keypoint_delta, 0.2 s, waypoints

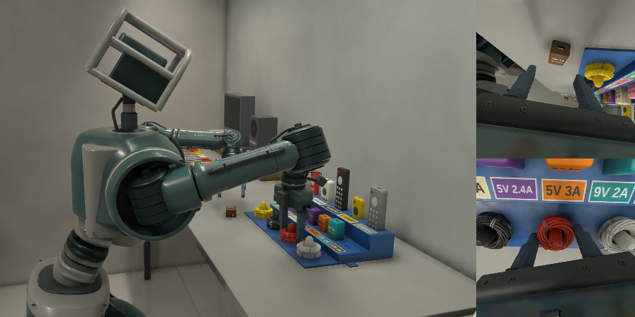R 155 435 1216, 1 100 1, 55 0 -84, 59. L -13 401 1462, 1 71 -70, 100 -1 1, 64. Base. Camera 463, 0 19 98, 100 -2 0

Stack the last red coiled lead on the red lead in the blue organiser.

R500500500494500509506500491 L501517493499502499499501500 B500500500
